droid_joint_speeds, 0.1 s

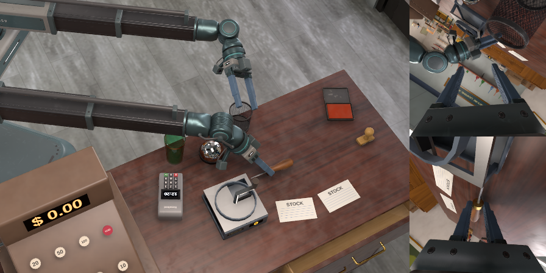R joints -13 235 233 -5 -49 -39, 1053 41 36, 65 8 -76, -63 61 -48, 24. L joints 14 180 205 76 -72 -47, 937 157 161, 51 -83 -23, 58 53 -61, 61. Torso joints 543. Camera 1057 -822 1607, -12 50 -86, 95 32 5

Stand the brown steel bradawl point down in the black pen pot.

[0.00, 0.000, 0.000, 0.01, -0.01, -0.01, 1.00, 0.00, 0.001, 0.000, -0.01, 0.00, 0.00, 0.24, 0.028]
